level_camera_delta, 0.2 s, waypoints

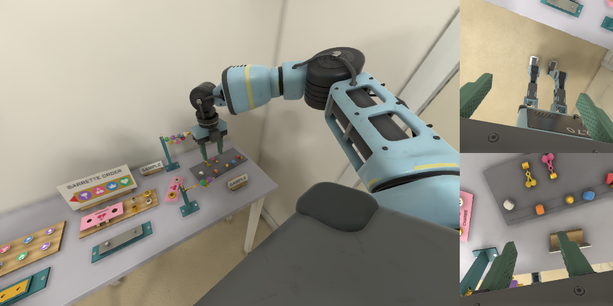R -64 372 430, 4 100 -6, 83 0 55, 53. L -262 108 8, 0 100 0, 80 0 60, 110. Base. Head -37 41. Camera 1349, 0 65 76, 100 0 0

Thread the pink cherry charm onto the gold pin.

R497537548505586501500 L500500500 B500500500 E501499
